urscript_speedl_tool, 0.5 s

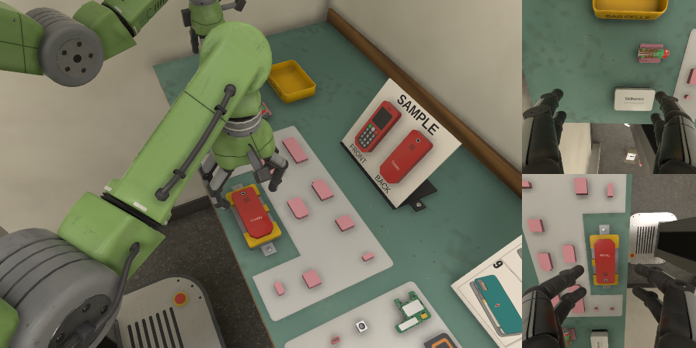R -34 497 364, 0 100 0, -91 0 -41, 70, tips 19 -43 145, 18 43 145, -18 43 145, -18 -43 145. L -122 499 727, 0 100 0, 41 0 -91, 126, tips 18 74 147, 18 -74 147, -18 -74 147, -18 74 147. Base. Camera 605, -1 79 62, 100 1 0

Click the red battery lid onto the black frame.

halt
